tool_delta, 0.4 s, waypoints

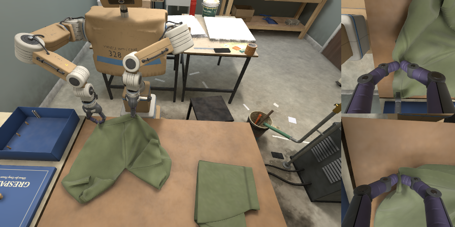R -373 758 580, 0 100 0, 100 0 -2, 0, tips 0 -7 144, 0 9 143. L -167 682 581, -10 99 0, 5 0 -100, 0, tips 0 11 144, 0 -4 142. Base. Camera 1630, 3 75 66, 100 -4 0

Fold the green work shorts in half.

R499499501500500500500t500520488i500469481 L499500499500502500500t500479488i500527483 B500501500
